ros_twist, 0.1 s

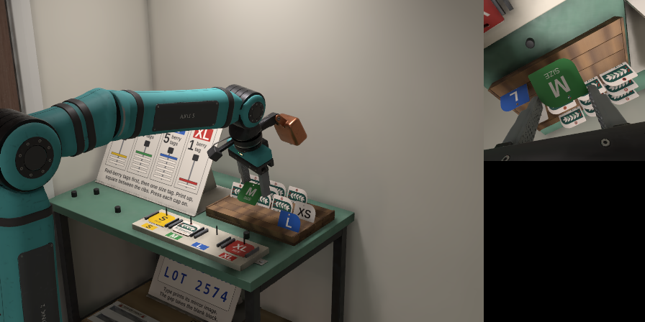R 677 92 113, 28 12 -95, 4 99 14, 64. Camera -355 -1072 786, 60 71 -37, 76 -65 -2

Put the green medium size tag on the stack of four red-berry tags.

twist: {linear: {x: -0.197, y: 0.116, z: -0.050}, angular: {x: -0.14, y: 0.84, z: -0.01}}
gripper: {position: 0.061}
